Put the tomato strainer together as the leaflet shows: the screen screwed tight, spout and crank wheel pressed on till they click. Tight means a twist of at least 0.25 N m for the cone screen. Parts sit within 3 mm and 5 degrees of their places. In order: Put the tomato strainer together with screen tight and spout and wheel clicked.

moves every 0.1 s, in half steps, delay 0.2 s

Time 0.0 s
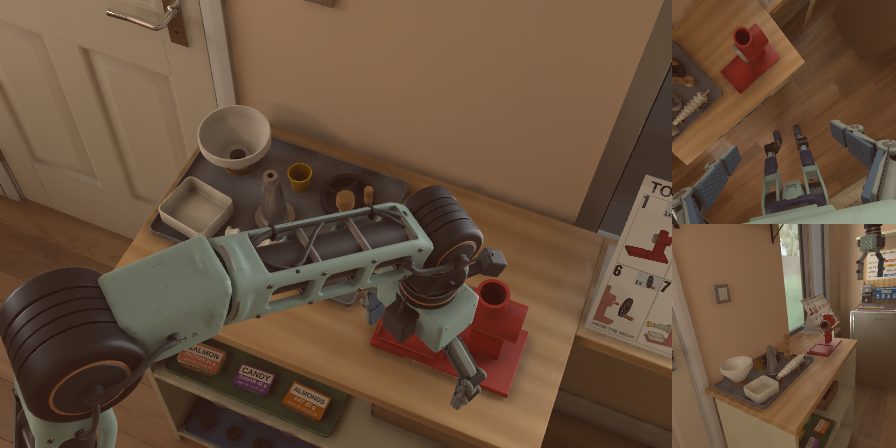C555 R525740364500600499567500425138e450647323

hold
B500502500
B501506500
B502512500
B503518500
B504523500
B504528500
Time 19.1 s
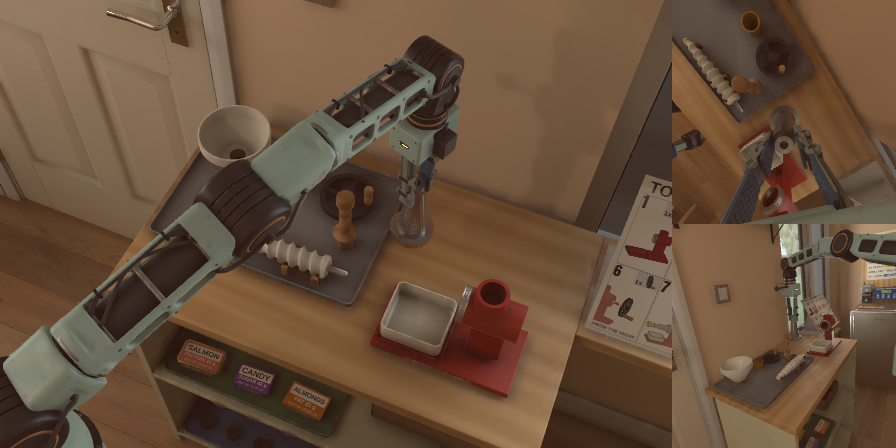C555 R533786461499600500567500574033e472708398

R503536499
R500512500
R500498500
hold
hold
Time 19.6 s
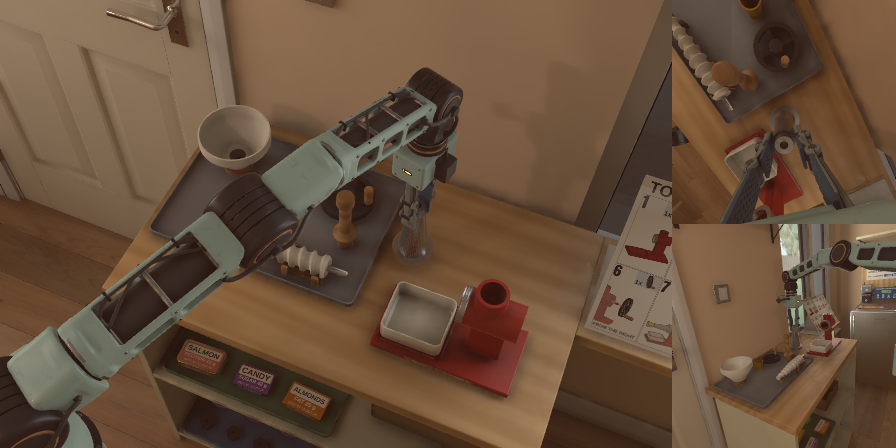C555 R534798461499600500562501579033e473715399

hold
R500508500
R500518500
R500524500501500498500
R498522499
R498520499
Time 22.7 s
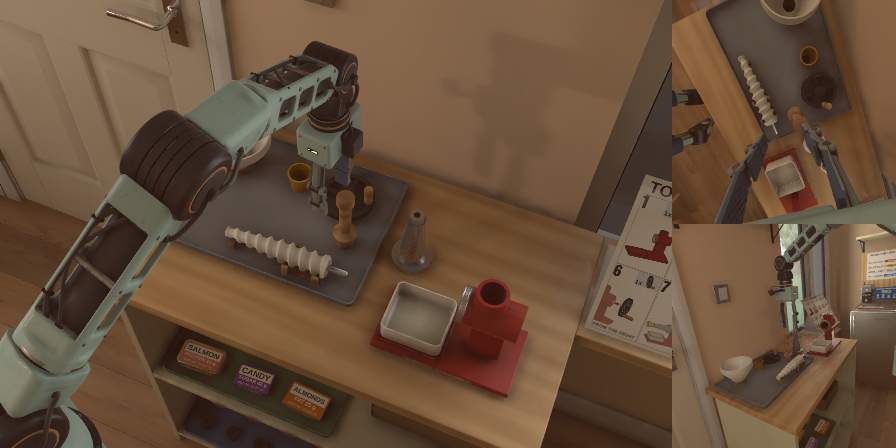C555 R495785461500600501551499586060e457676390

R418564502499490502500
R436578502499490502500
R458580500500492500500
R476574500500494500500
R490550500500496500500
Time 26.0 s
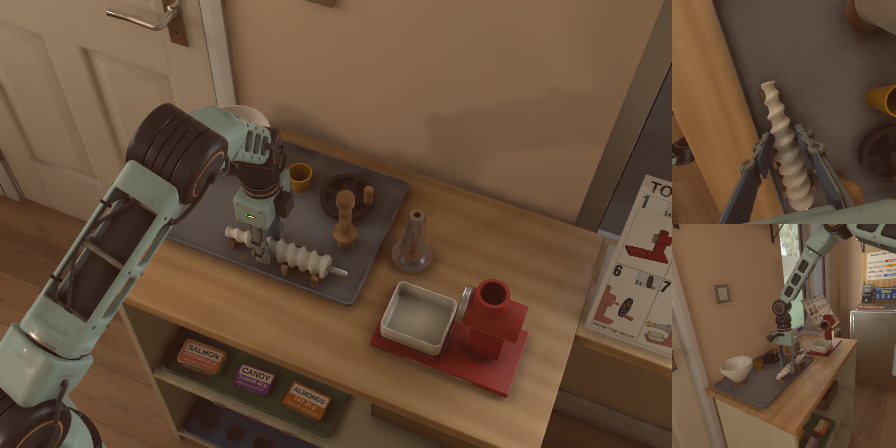C555 R468827462499600500539500592039e454690405

R529432479
R556436461
R576446450
R582458445
R585464444
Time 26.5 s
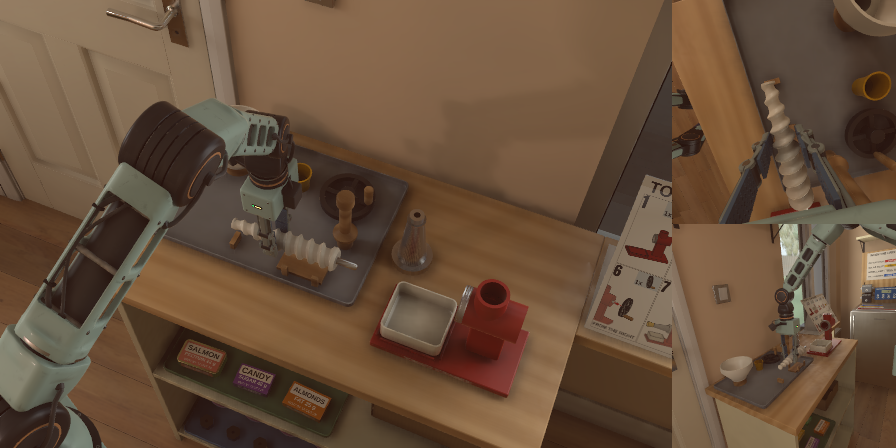C555 R477813457500600501539500592039e457681394

R586468445
R587470444
R586472445
R588474446
R586480450
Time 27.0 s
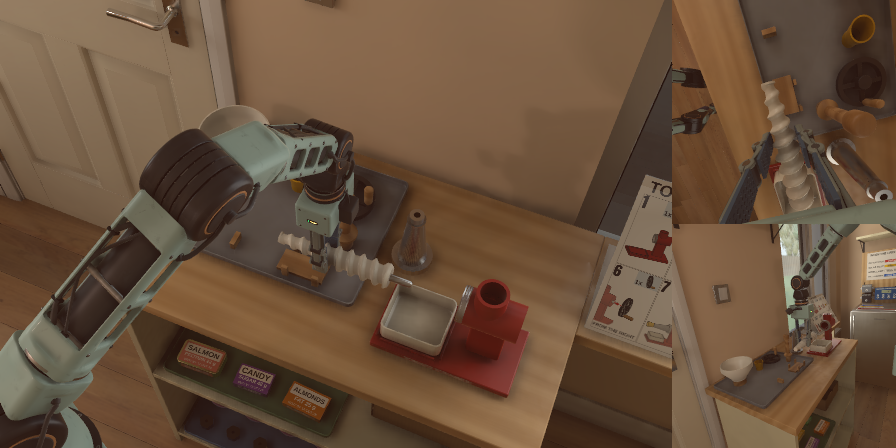C555 R497805443499600500539500592039e464678383

R576490460
R561496472
R532498486
R512498496
hold
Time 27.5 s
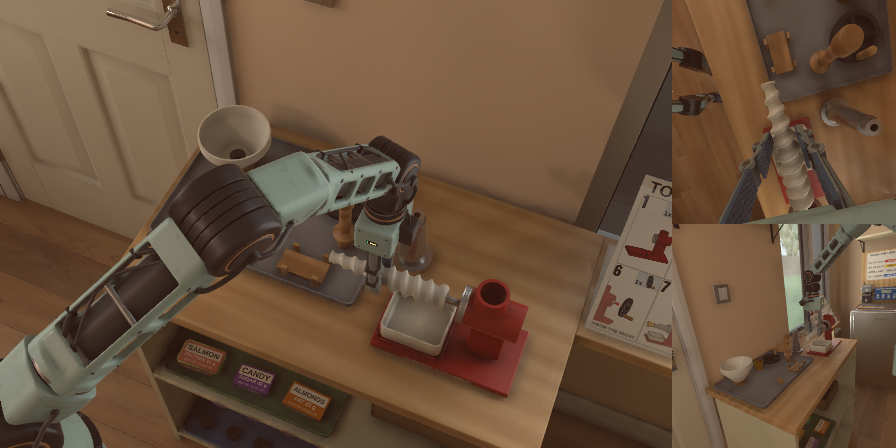C555 R519801431499600500539500592039e472682375

hold
R518498491
R537496482498498499500
R545496477
R546498479
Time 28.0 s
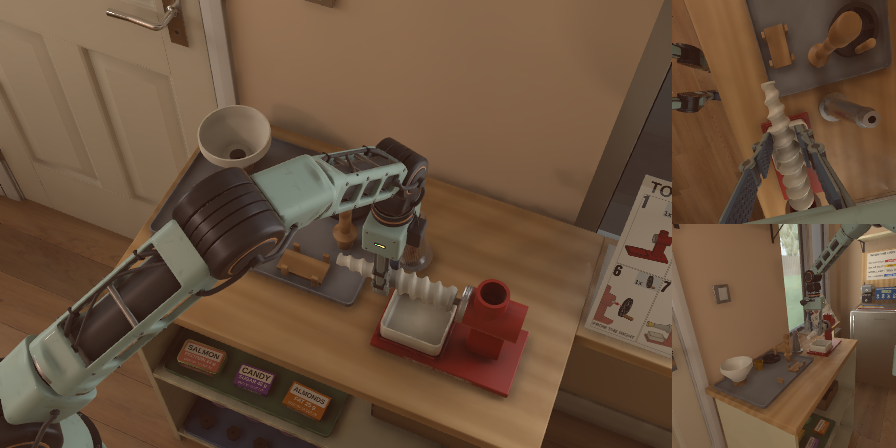C555 R523800429500600500539500592039e474683374

R548498480
R548500480
R548500480
R544498482
R533498487499500497500
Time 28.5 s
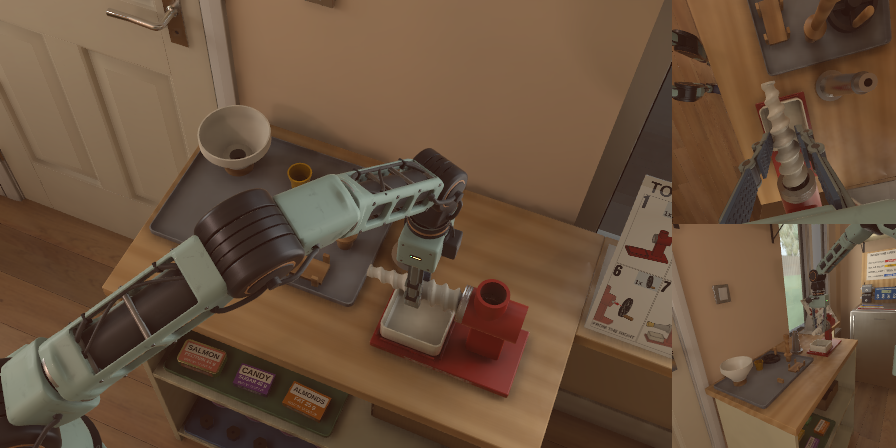C555 R534800424499600500539501592039e478688372

R521500490
R517498493
R516498491
R511498495
hold
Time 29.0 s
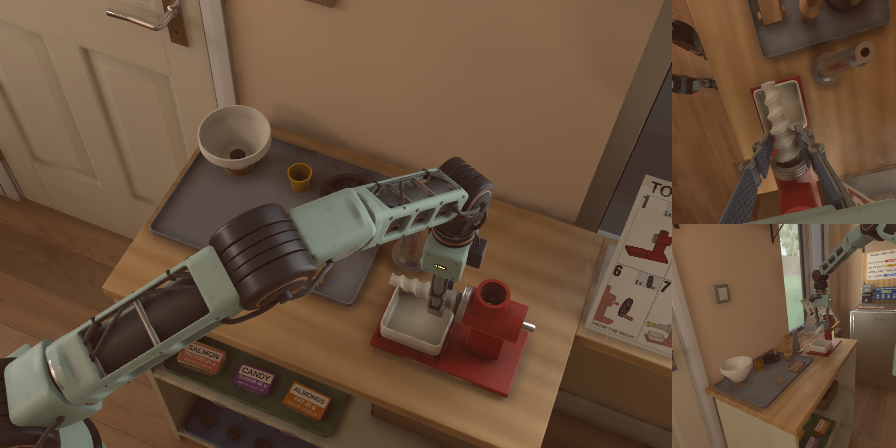C555 R543800421500600499539501592039e481692371

hold
R503500499500500500519
hold
hold
hold
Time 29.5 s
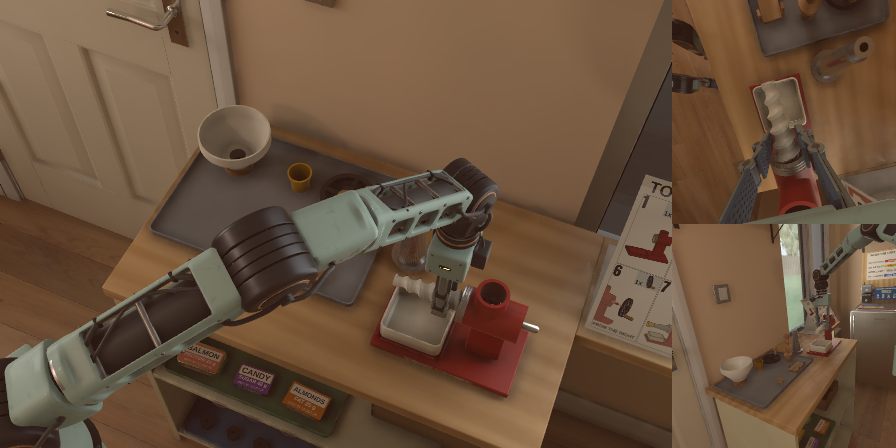C555 R544800420500600500539501592042e481693371

hold
hold
R500486500
R500462500
R496440512500494500500
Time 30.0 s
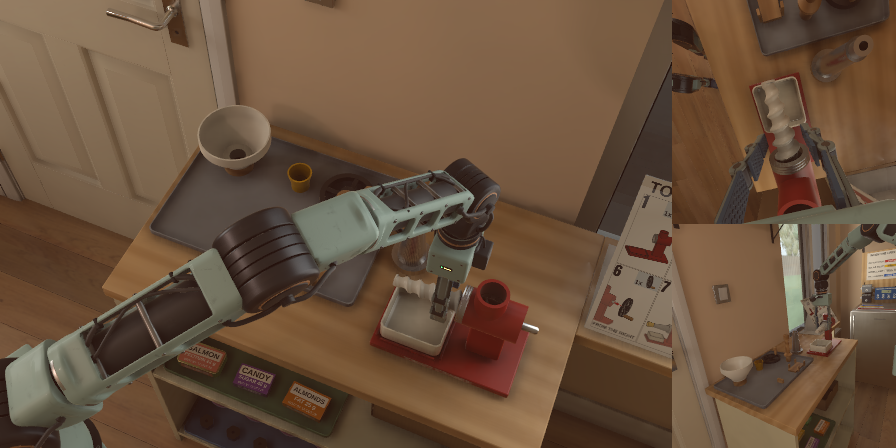C555 R544800420500600499539501592058e481692371

R491434535500484500500
R482446561500476500500
R478466582500470500500
R476484595500468500497
R475494599500468500500
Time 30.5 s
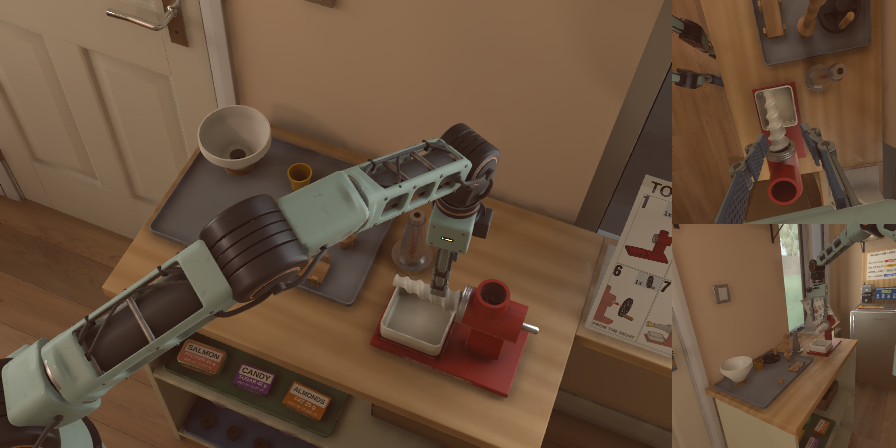C555 R542787427500600500529500596058e478689373

R476502595500468500500
R476508595500468500500
R479518580501472498500
R486530556501478498500
R494528530500486500500
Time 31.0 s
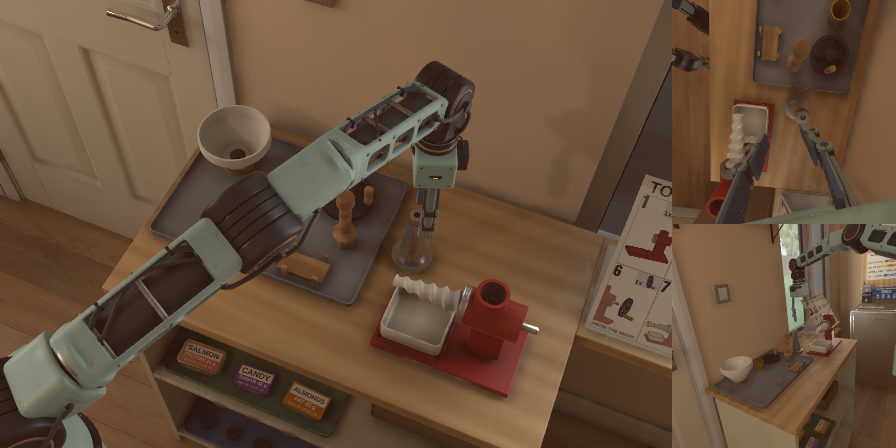C555 R536785452500600499499501600055e476702390

hold
hold
R500498500503500499500
R500500500
hold
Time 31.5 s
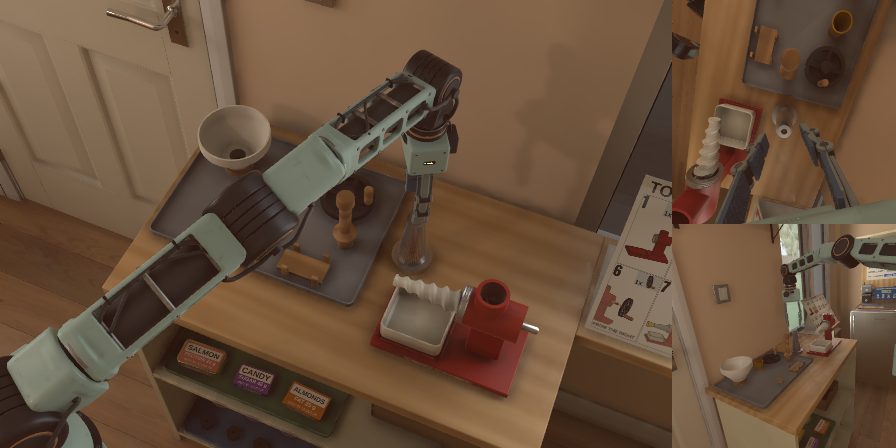C555 R534790460500600499488501599055e474711397

hold
R502520501
R503540499
R503554499
R504554501
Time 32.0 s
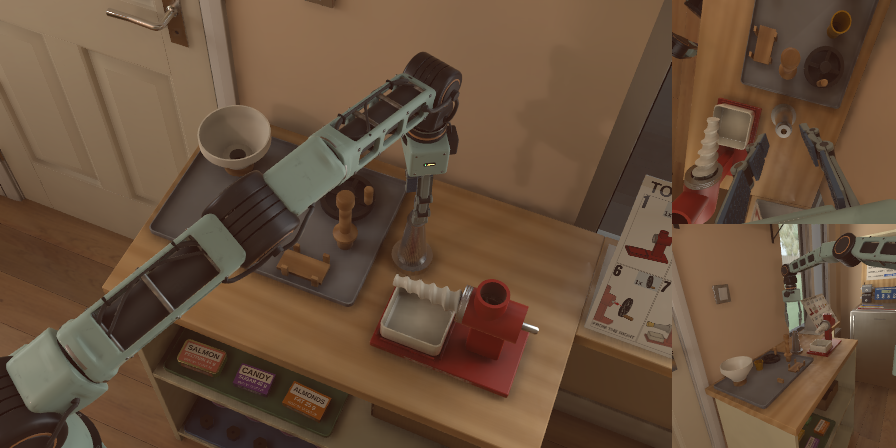C555 R534791461500600500488500599055e474711396

R502550501
R502538501
R500522500
hold
hold
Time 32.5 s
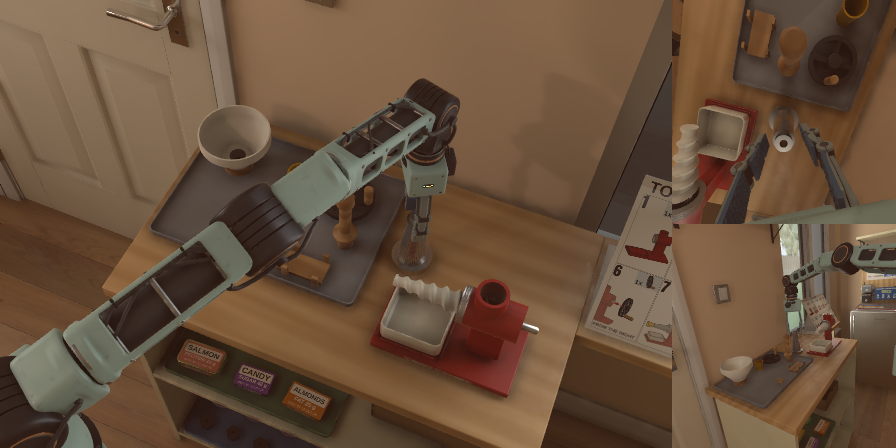C555 R534805460500600500488500599055e475718397

R500498500500500500460
R500500500500500500460
R500500500500500500460
R500500500500500500460
R500500500500500500466
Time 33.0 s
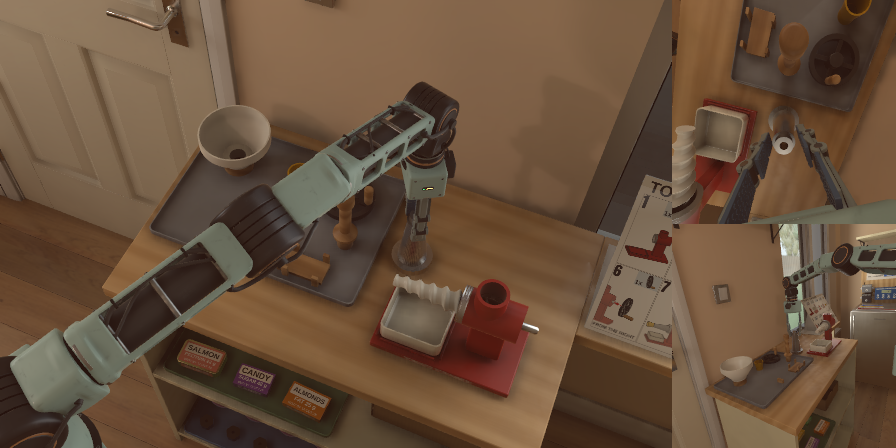C555 R534805460500600500488500599038e475718397

hold
hold
hold
R500474500498498496500
R496446499492496490500
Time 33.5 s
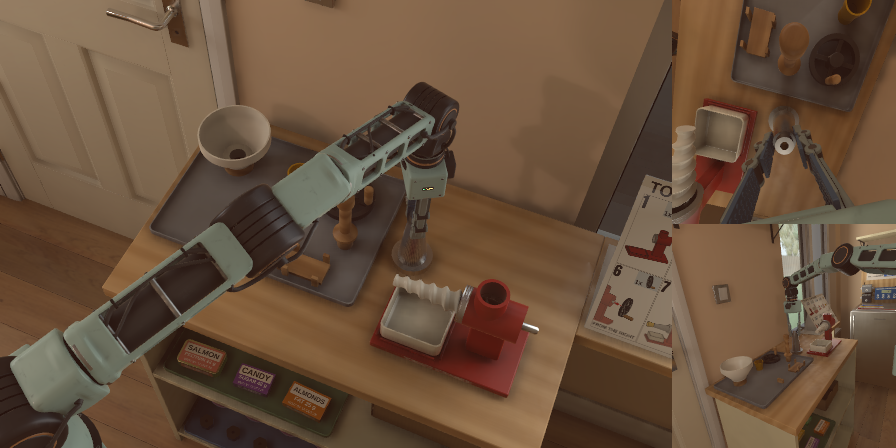C555 R534805460500600500488500599033e475718397

R488420496487492484500
R477412494481488478500
R465408491479486474500
R452410489478486472500
R443414487478488472500
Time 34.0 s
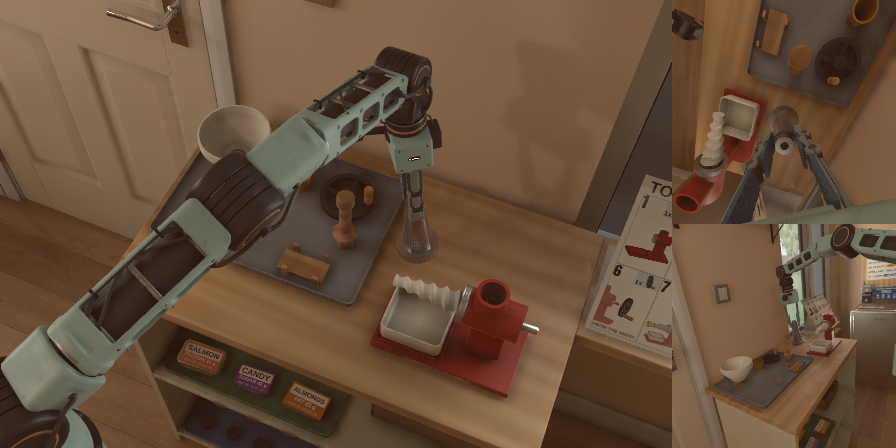C555 R531788460515598490482513597033e470704398

R439424487477488474500
R430432486477486474500
R422442483477486474500
R413462481477488474500
R408486482478488475500
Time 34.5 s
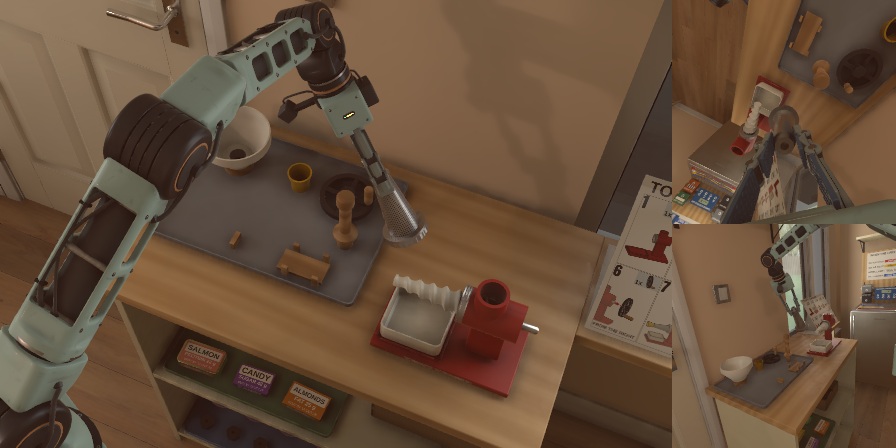C555 R514768456542587475476538589033e451679399

R409514484477488474500
R415536483478488472500
R424556484478488472500
R438566481477488474500e460540550
R465574473477488474500
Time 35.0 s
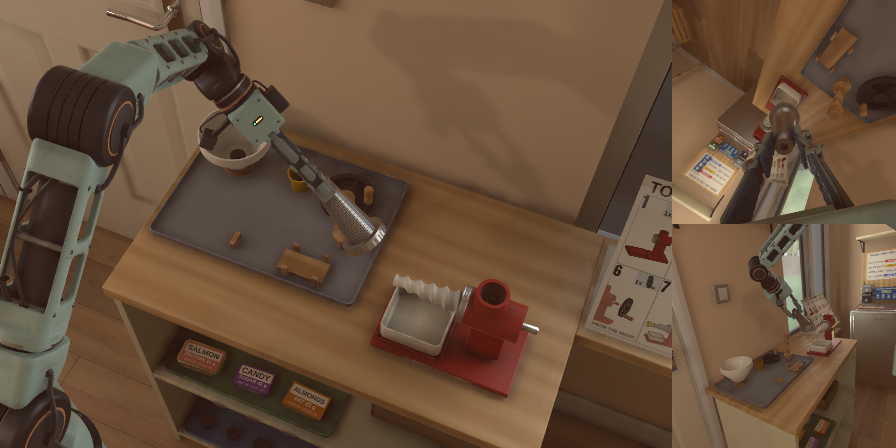C555 R489771451568565465478563575033e429673405

R494576469480488476500
R520562470484490481500
R533542477487492486500
R524520487
hold
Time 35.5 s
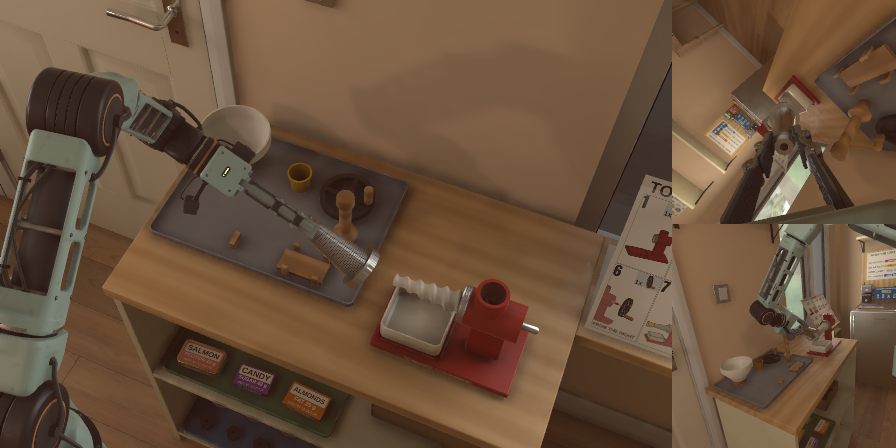C555 R488788444582543464486578561033e425687417

hold
R500498500498500499500
hold
R501500498499500497500
R509502494500496490500
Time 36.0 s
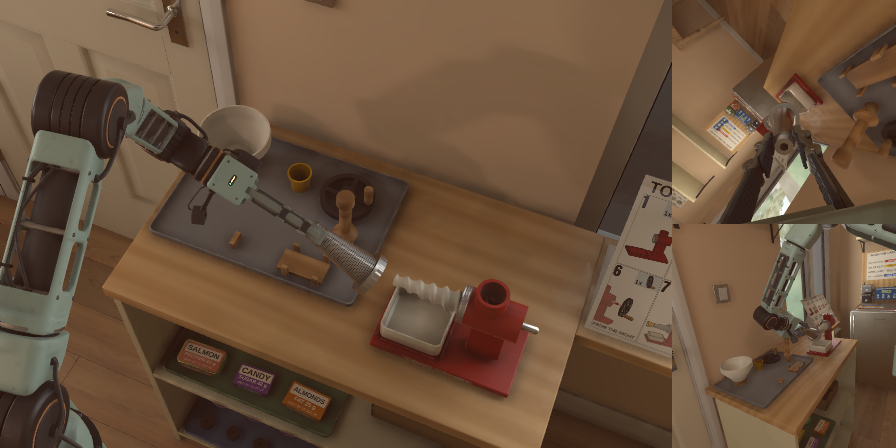C555 R489789444583543464486579560033e425687417

R520508489495492482500
R533520484491494477500
R546528479489496473500
R555532477489498473500
R559534475489498473500
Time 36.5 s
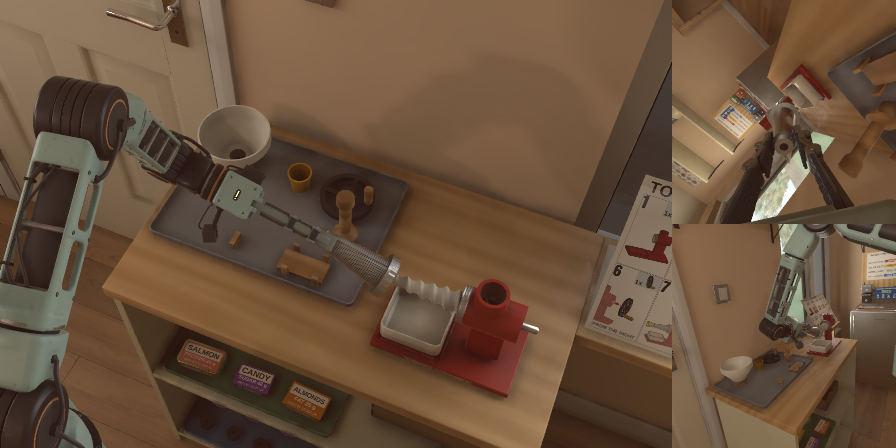C555 R496793440590527466496583555033e424696422

R558532477489498473500
R555528477489498473500
R548522480491500477500
R541516482493500483500
R524508490495498489500
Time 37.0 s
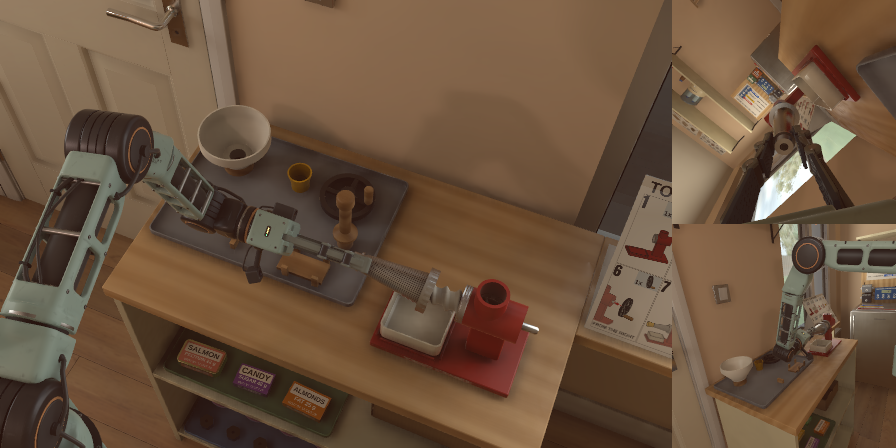C555 R512801433594501465517587547033e426719429

hold
R498500499500500500500
hold
R501500498
R508502496499502497500
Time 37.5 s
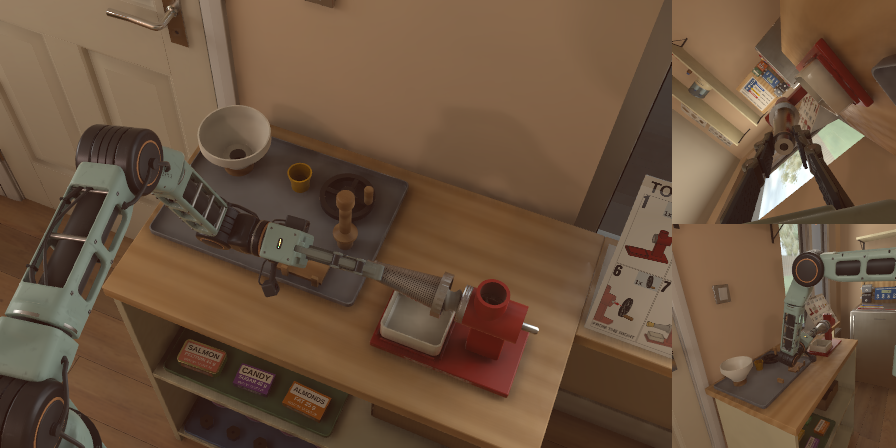C555 R514802432594497465520587545033e427723429

R517504493
R521504490498500496500
R520502492
R518500491
R518498491503500499500
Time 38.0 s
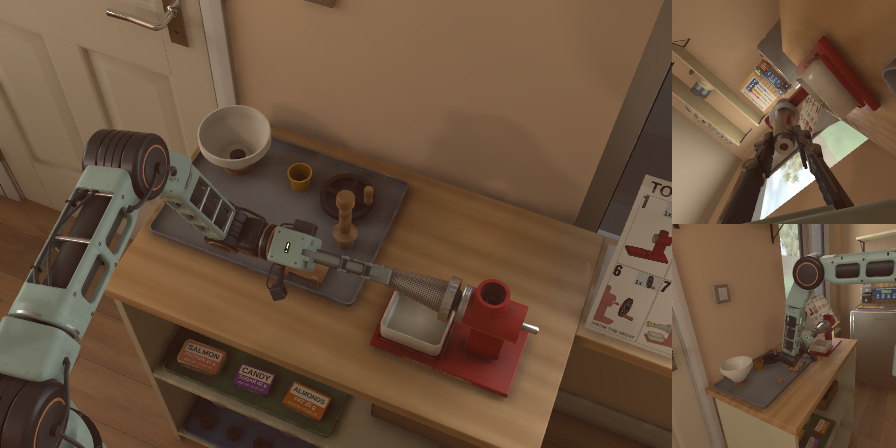C555 R518803430593495465522587545033e429725429

R513498495513500495500
R504500498531498487500e509500497
R504500498559496478500
R504500498582494469500
R504500498592494466500
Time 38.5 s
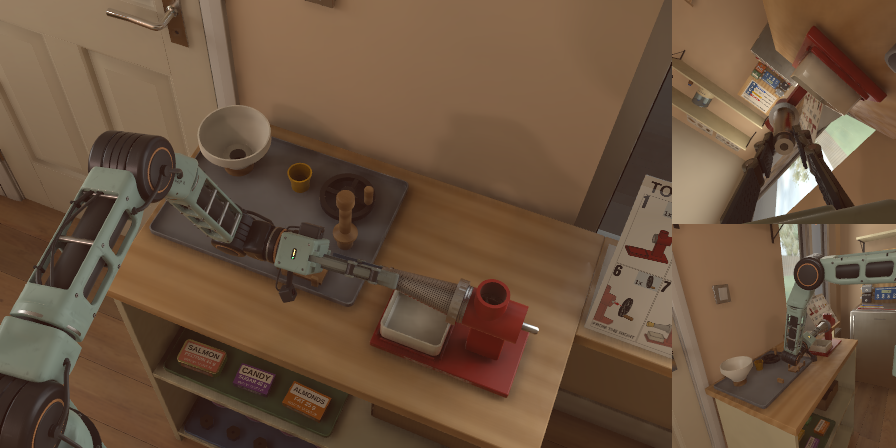C555 R521803429593494465527577558033e431726428

R504500498594494465500
R504500498594492465500
R504500498594490465500
R504500498594490465500
R503500495593490464500
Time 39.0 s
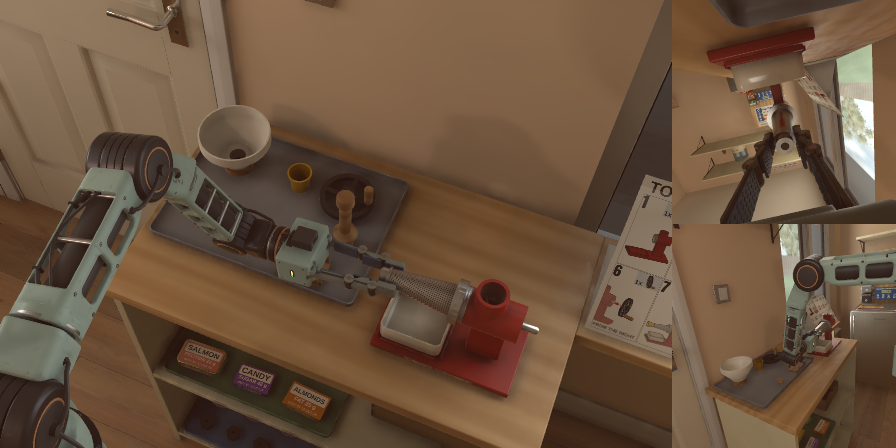C555 R521803430593494463536497593033e430727429

R503500495593488464500e494494501
R503500495594488463500
R503500495592490462500
R503500495592490462500
R502500494592490462500
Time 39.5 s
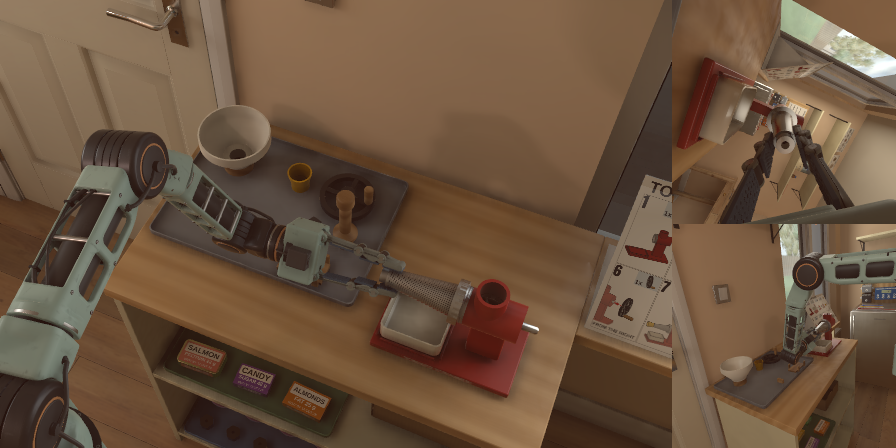C555 R521803430593496464514413547033e428726429

R502502494592492462500
R502502494592494462500e499514502
R502502494592496462500
R502502494593496464500
R501502496588494468500
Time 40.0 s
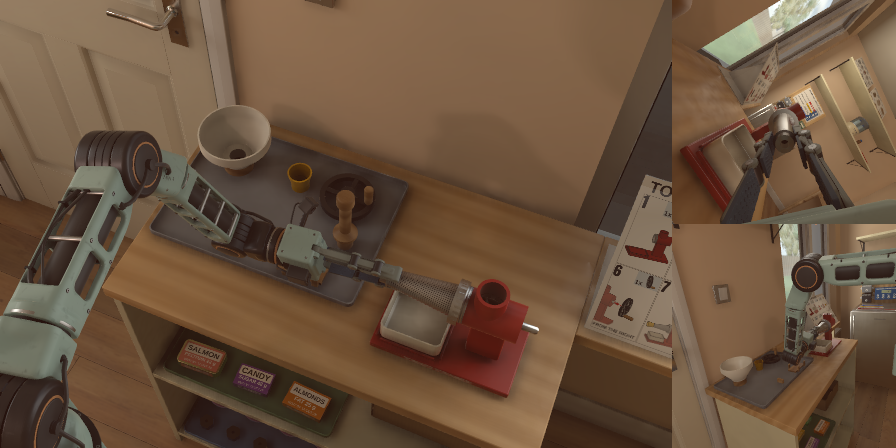C555 R521803430594494466484405472033e426726430

R495504497555496480500
R490504500520498492500
hold
R490504500
hold
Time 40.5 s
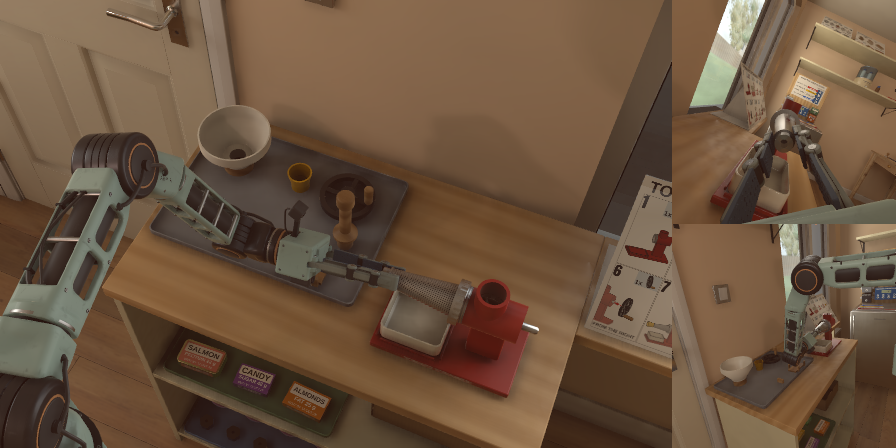C555 R521803430594493466470435430033e424728430

hold
R496502499487502505514
R501500498466502511500
R503500499436504522500
R503500499410506532500
R500500500399508537500
R500500500396508538500
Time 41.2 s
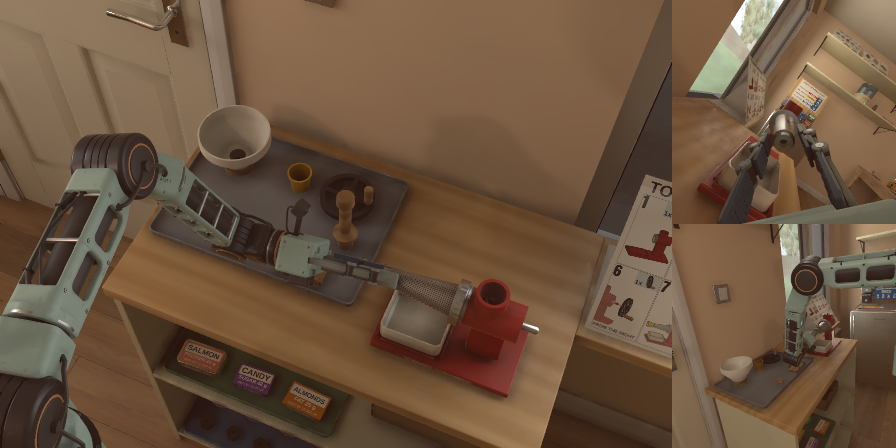C555 R521803429594492467475417450047e425728430

R500500500396508538500
R500500500395508537500e515496496
R500500500397508536500
R501500498397510536500
R500500500395508537500
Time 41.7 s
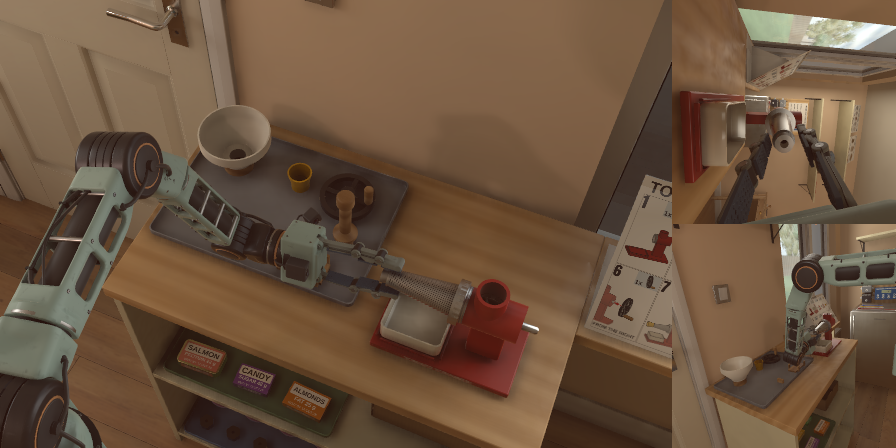C555 R521803429594493467512414550047e428726429

R500502500395508537500
R500500500396508538500
R500500500396510538500
R500500500396508538500
R500500500396508538500
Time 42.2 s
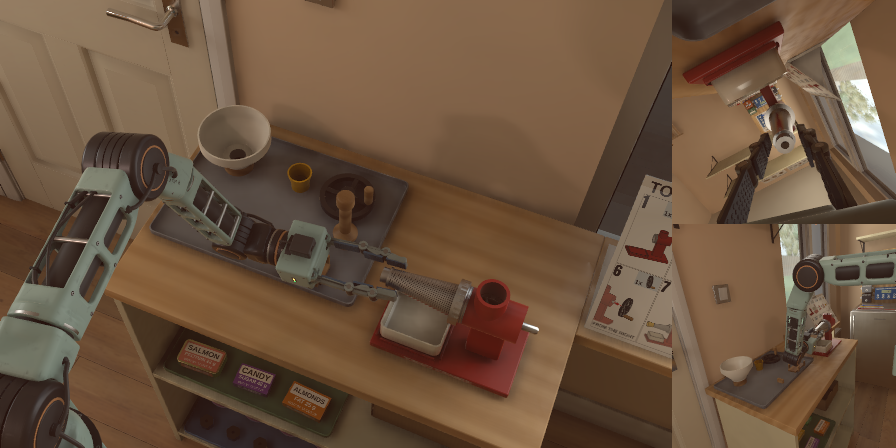C555 R521803429594493466533490594047e429726429

R500498500397508536500e512498496
R500500500407508533479
R502502501453504516500
R500500500509498497500
R501498498559494478500
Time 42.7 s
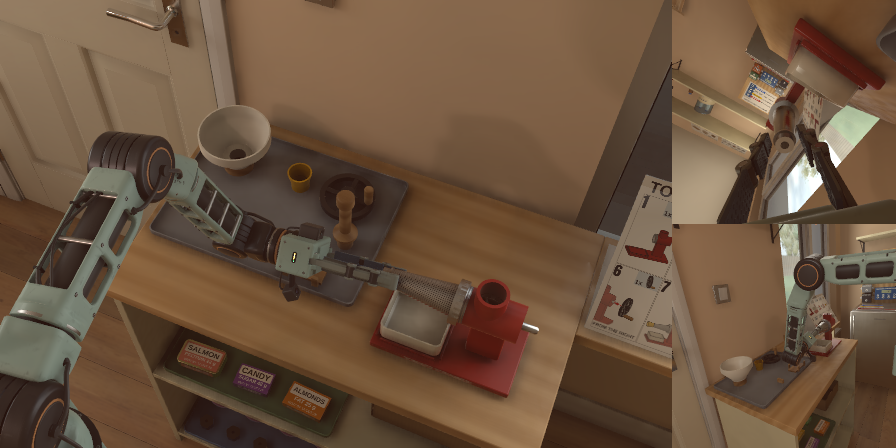C555 R521803429594493465526579556044e431726428

R501500498590494468500
R501500498603492464500
R503500499603490464490
R503500499603488464500e497494501
R503500499605486463500
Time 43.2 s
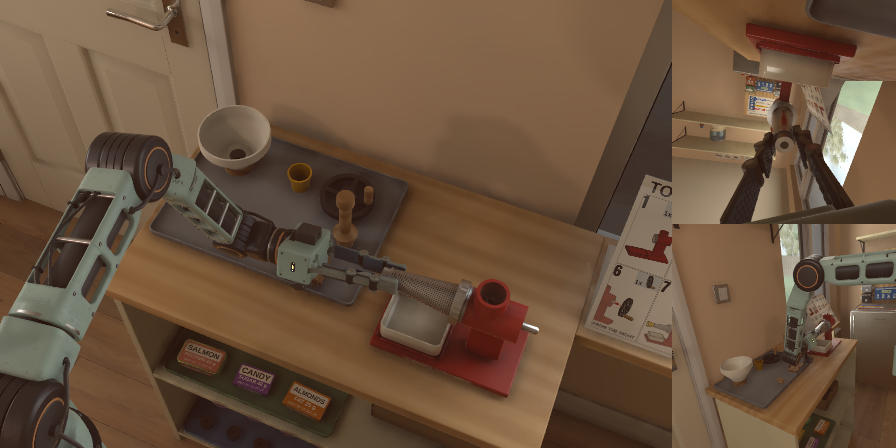C555 R521803429593493465536524590033e429727429

R503500499605486461500
R502500501602486461500
R502500501603486459500
R502500501603486457500e489504502
R502500501603488457500
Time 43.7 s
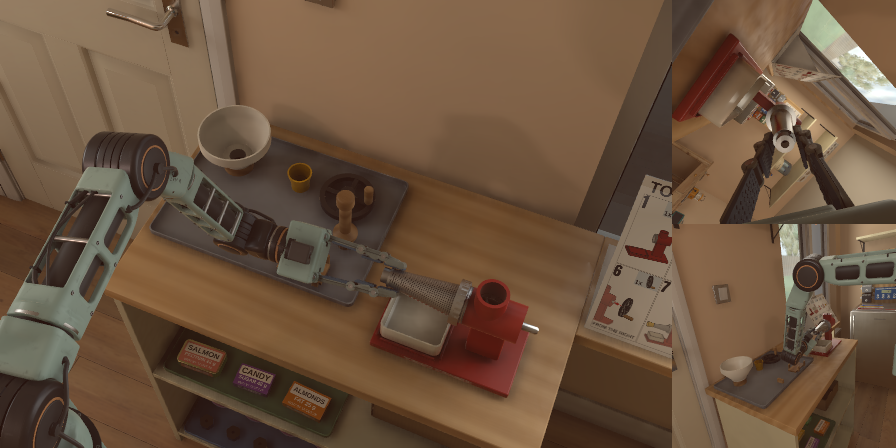C555 R521803429593495464525436573034e428726429

R503500502600490457500
R503498502603490457500
R503498502602490458500
R503498502603492459500e494506501
R503498502594494463514
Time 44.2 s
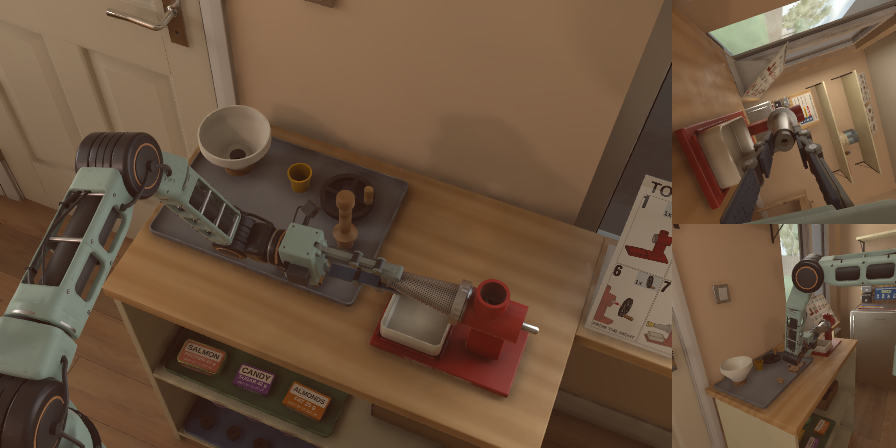C555 R522803429594494466489401487034e426727430

R503498502545496480500
R503498499489500502500
R498500499441504522500
R498500499410506532500
R500502500397508536500
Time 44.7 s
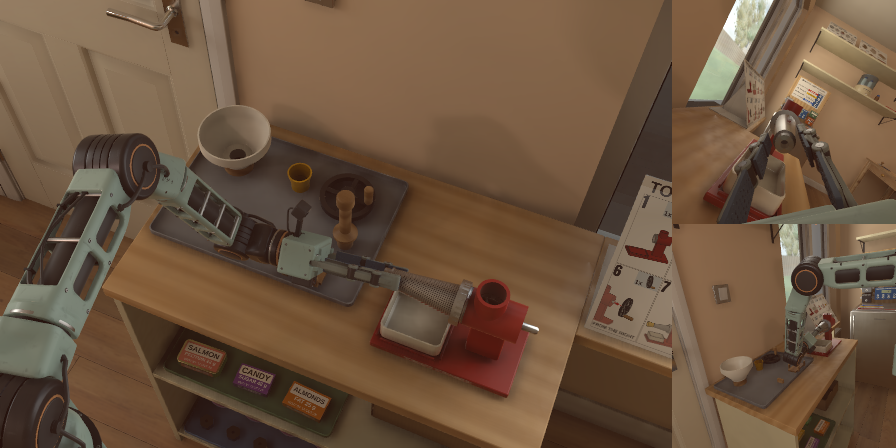C555 R522803429594492467473422443047e425728430

R500502500397510536500
R500500500396510538500e515494496
R500500500396508538500
R501500498396508538500
R500498500396508538500
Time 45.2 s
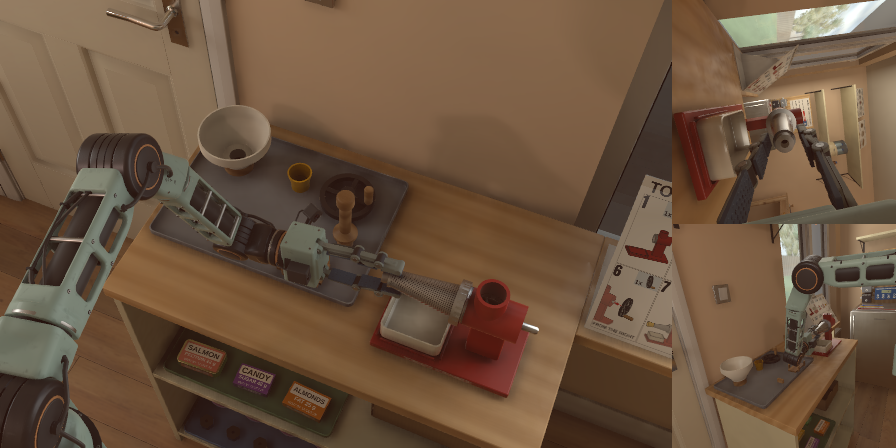C555 R522803429594493466501403524047e427727429

R500498500396508538500
R500500500396508538500
R500502500395508537500
R500500500395508537500
R500500500397508536500e512500496
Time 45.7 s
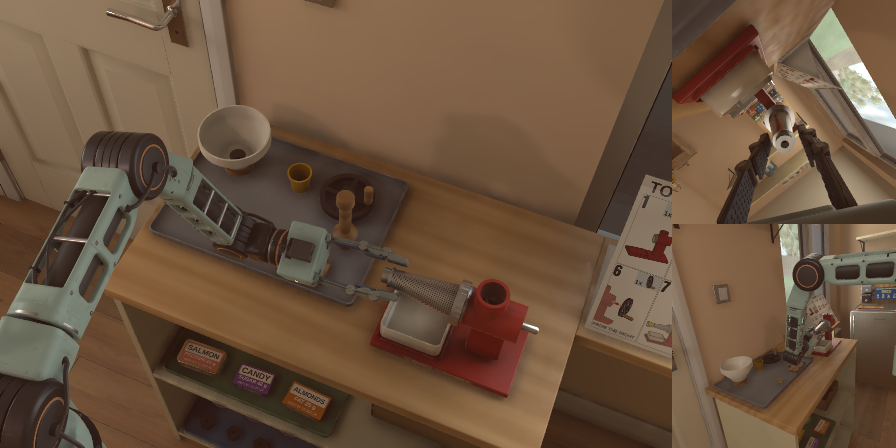C555 R522803429594494466530470590047e429726429

R500500500397508536500
R500500500396508538500
R500500500407508533479
R500500500454504517500
R500502500512500496500
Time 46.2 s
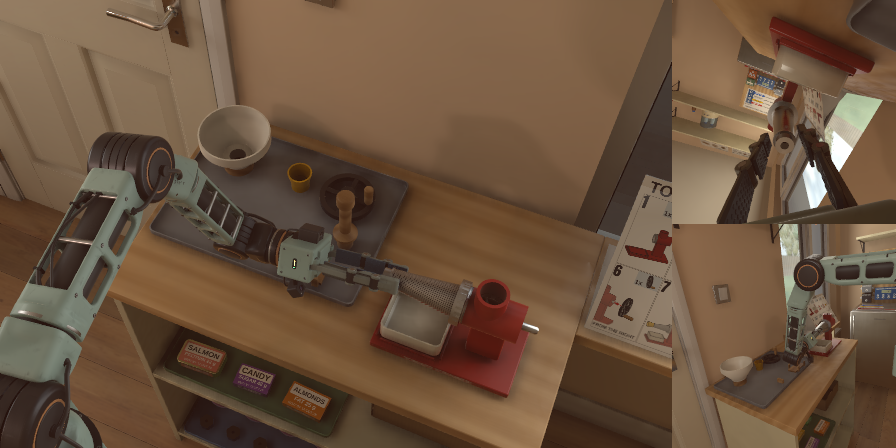C555 R522803429594493466530567568047e430726428

R500500500561496479500
R500500500589492466500
R501500498601490463500e497498501
R503500499603492464500
R503500499604490462490
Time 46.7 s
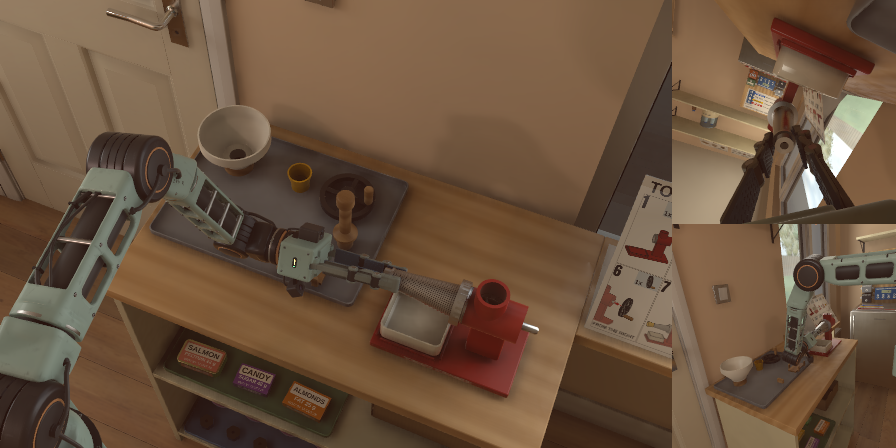C555 R522803429594493466533552579033e430727429

R503500499605488461500
R503498499605486461500
R503498499604486462500e493498503
R503498499602486461500
R503498499604488458500
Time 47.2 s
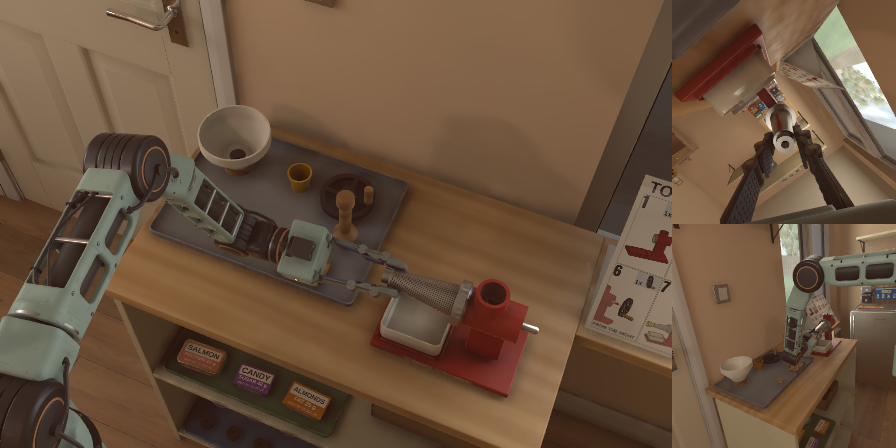C555 R522803429593494464529453583033e429727429

R503498499603490457500
R503498499602490458500e496510502
R503498499602490458500
R503498499602492458500
R503498499603492459500
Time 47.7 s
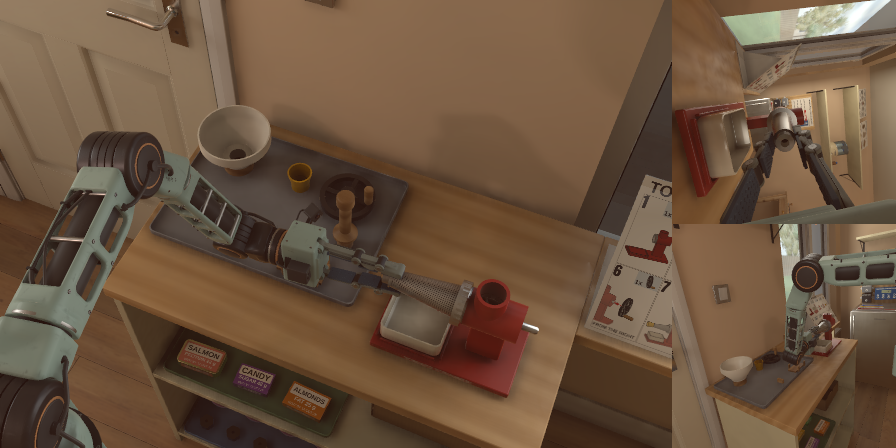C555 R522803429594494467493400496033e427727430

R503498499597492462500
R503498499560494476500
hold
hold
R503498499500500500500
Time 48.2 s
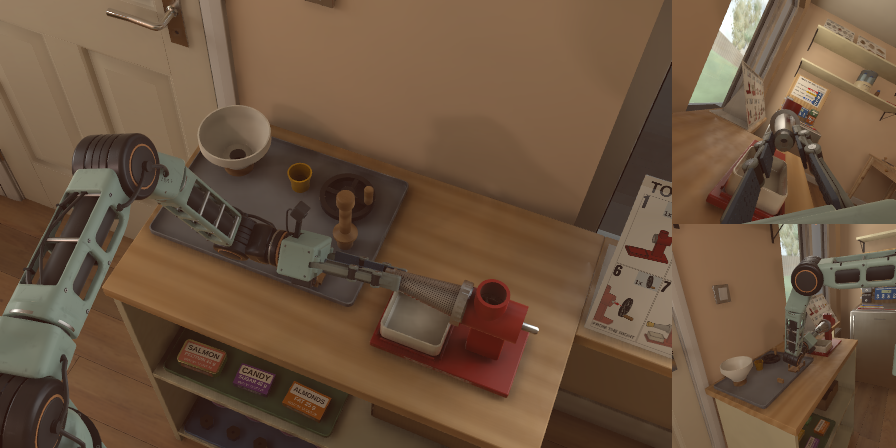C555 R522803429594492466470434431032e424728430

R500500500
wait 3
R503500499484500506515
R504500498465502512500
R504500498436506522500
R500500500412508532500
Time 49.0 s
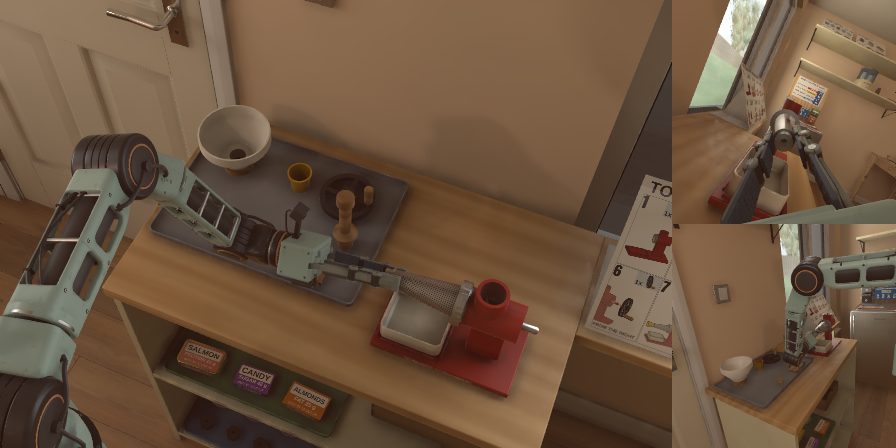C555 R522803429594492467471432433034e424728430

R499500502399508537500
R500500500396508538500
R501500498396508538500
R500500500397508536500
R500500500397508536500e515496496
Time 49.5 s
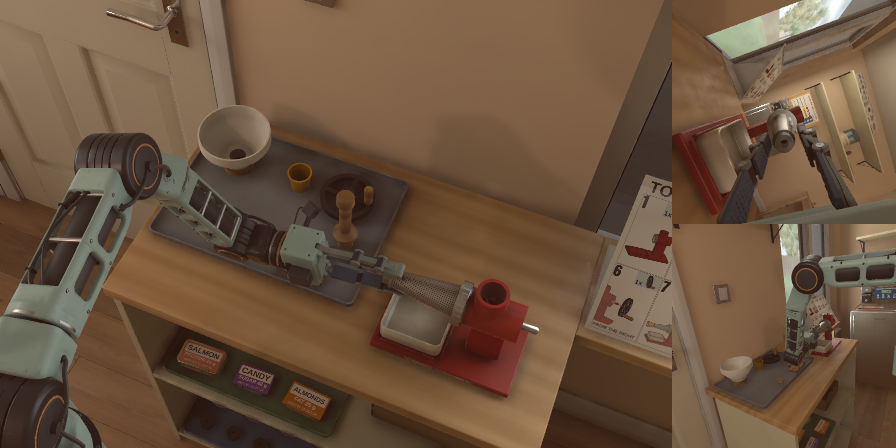C555 R522803429594493467498401514048e426727430

R500500500396510538500
R500500500395510537500
R500500500395508537500
R500500500396508538500
R500500500396508538500
